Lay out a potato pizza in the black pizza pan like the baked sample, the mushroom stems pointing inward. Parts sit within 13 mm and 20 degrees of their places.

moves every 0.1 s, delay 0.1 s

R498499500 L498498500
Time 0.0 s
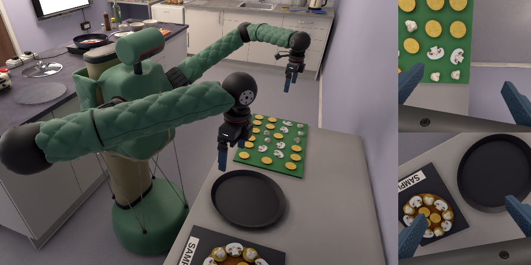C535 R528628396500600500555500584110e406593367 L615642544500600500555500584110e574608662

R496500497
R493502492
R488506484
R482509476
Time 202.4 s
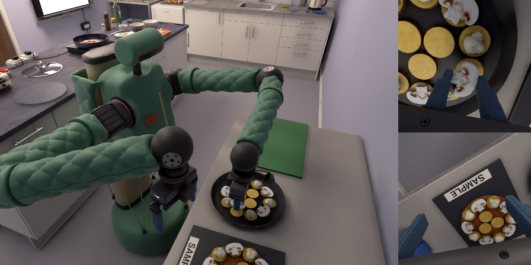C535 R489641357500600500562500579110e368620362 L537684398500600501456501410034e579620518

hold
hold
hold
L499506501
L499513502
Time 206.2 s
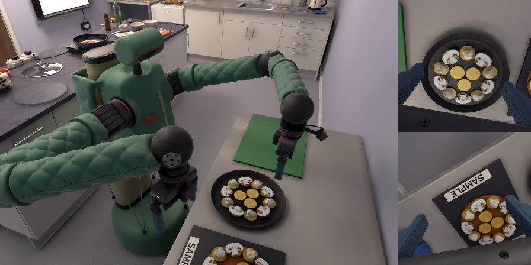C535 R489641357500600500562500579110e368620362 L571647408500600500454500411110e583606534

hold
hold
hold
hold
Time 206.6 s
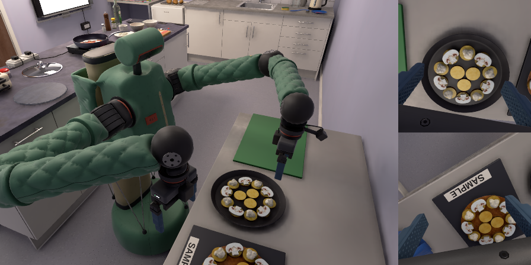C535 R489641357500600500562500579110e368620362 L571647408500600500454500411110e583606534

done
